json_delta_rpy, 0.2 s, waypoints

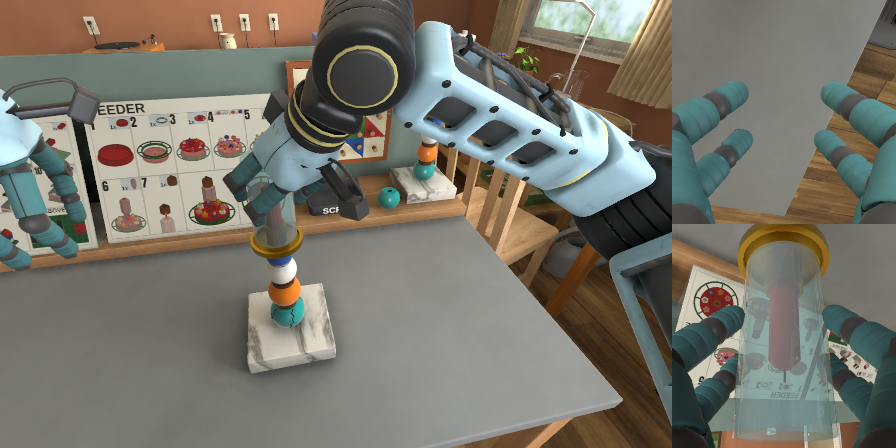R 478 -5 292, 48 36 -80, -59 81 0, 46, tips 19 -31 131, 19 31 131, -19 31 131, -19 -31 131. L 433 215 305, 0 0 -100, -97 -25 0, 44, tips 19 30 131, 19 -30 131, -19 -30 131, -19 30 131. Base. Head -11 38. Camera 139 -17 505, 77 -16 -62, -20 -98 0

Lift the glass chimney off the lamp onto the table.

{"right": {"position": {"x": -0.2, "y": 0.3, "z": 50.7}, "rotation": {"roll": 0.0, "pitch": -0.1, "yaw": 0.0}, "grip": 0.28, "thumb": {"thumb_x": -0.2, "thumb_y": 8.5, "thumb_z": -1.3}, "index": {"index_x": 0.0, "index_y": -13.6, "index_z": -2.7}, "middle": {"middle_x": 0.0, "middle_y": -14.6, "middle_z": -2.8}, "ring": {"ring_x": 0.0, "ring_y": 14.0, "ring_z": -2.9}}, "left": {"position": {"x": -0.9, "y": -0.1, "z": 0.4}, "rotation": {"roll": -0.1, "pitch": -0.2, "yaw": -4.8}, "thumb": {"thumb_x": 0.0, "thumb_y": 0.1, "thumb_z": 0.0}, "index": {"index_x": 0.0, "index_y": -0.4, "index_z": 0.1}, "middle": {"middle_x": 0.0, "middle_y": -0.4, "middle_z": 0.1}, "ring": {"ring_x": 0.0, "ring_y": 0.4, "ring_z": 0.1}}}
